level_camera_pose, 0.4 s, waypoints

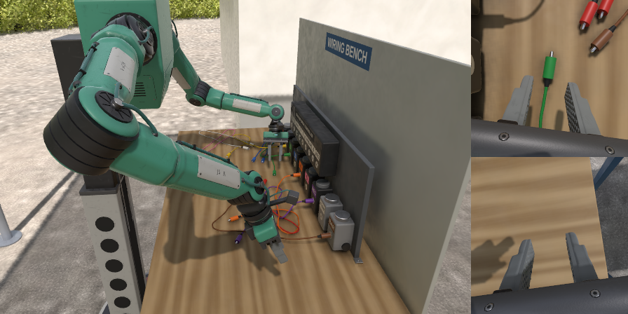R 101 582 661, 43 90 3, 8 0 -100, 36. L 166 688 1396, -5 91 -41, -100 -1 10, 36. Base. Camera 755, -1 44 90, 100 2 0
R525645415543590503508500400036 L542672599495591459400499510036 B500500500

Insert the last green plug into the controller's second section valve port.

L541684594495591459400499509036
